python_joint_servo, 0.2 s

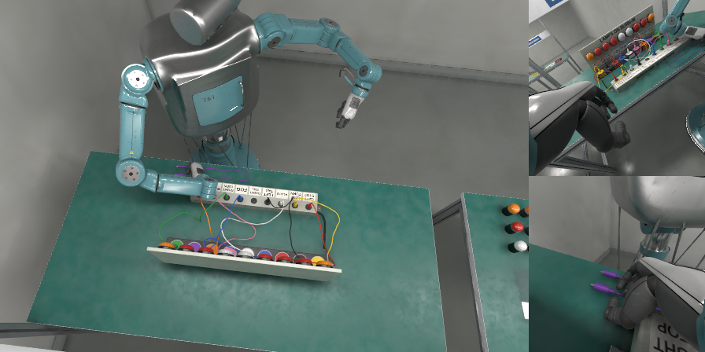R joints 54 36 -93 92 95 -95 -77, 214 -232 -4, -32 -50 -81, -84 55 0, 9, tips 18 30 106, 18 64 107, 7 44 74. L joints -7 66 19 104 100 -77 -30, 371 401 189, -17 -20 -97, -77 64 0, 10, tips 18 -29 106, 18 -65 107, 6 -44 74. Torso joints 351. Base. Camera 867 -257 1293, -35 23 -91, 49 87 3
right.servo_j([0.939, 0.630, -1.630, 1.601, 1.652, -1.650, -1.347])
right.gripper.move(0.009)
right.move_thumb(0.018, 0.030, 0.106)
right.move_index(0.018, 0.064, 0.107)
right.move_middle(0.007, 0.044, 0.074)
left.servo_j([-0.114, 1.150, 0.323, 1.823, 1.740, -1.335, -0.521])
left.gripper.move(0.010)
left.move_thumb(0.018, -0.029, 0.106)
left.move_index(0.018, -0.065, 0.107)
left.move_middle(0.006, -0.044, 0.074)
torso.move(0.351)
base.move(0.000, 0.000, 0.000)

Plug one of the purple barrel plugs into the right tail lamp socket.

right.servo_j([0.937, 0.616, -1.635, 1.580, 1.648, -1.653, -1.352])
right.gripper.move(0.003)
right.move_thumb(0.017, 0.035, 0.106)
right.move_index(0.018, 0.060, 0.108)
right.move_middle(0.007, 0.044, 0.075)
left.servo_j([-0.110, 1.152, 0.319, 1.822, 1.741, -1.335, -0.520])
